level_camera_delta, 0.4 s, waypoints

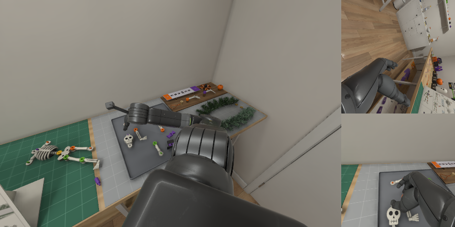R -214 470 440, -46 89 -1, -2 0 100, 24, tips 15 19 124, 15 74 126, 6 43 74, -10 40 66, -21 39 60. L -593 452 -510, -93 6 35, 26 -57 78, 96, tips 15 12 123, 21 -106 124, 4 -106 125, -13 -107 122, -28 -104 102. Base. Head -69 41. Camera 554, 1 66 75, 100 -2 0

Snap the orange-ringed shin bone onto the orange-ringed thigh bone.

R528506513500539500499t500500500i500500500m500500499r500500499l500500500 L500500500500500500500
